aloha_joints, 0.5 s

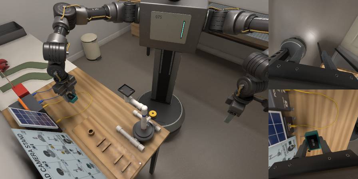R joints 106 41 -120 74 -74 16 42, 594 -429 932, 1 0 -100, -99 17 -1, 40. L joints 117 49 -127 112 -69 11 41, 480 373 944, 0 0 -100, 95 -31 0, 60. Torso joints 713. Base. Camera 1012 90 1587, -64 -23 -73, -31 95 -2
[2.045, 0.851, -2.212, 1.948, -1.209, 0.186, 0.717, 0.55, 1.850, 0.718, -2.099, 1.298, -1.289, 0.287, 0.738, 0.36, 0.713, 0.000, 0.000, 0.000]

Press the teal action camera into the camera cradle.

[2.044, 0.852, -2.212, 1.948, -1.208, 0.185, 0.717, 0.55, 2.049, 0.582, -2.149, 1.498, -1.296, 0.414, 1.108, 0.27, 0.713, 0.000, 0.000, 0.000]
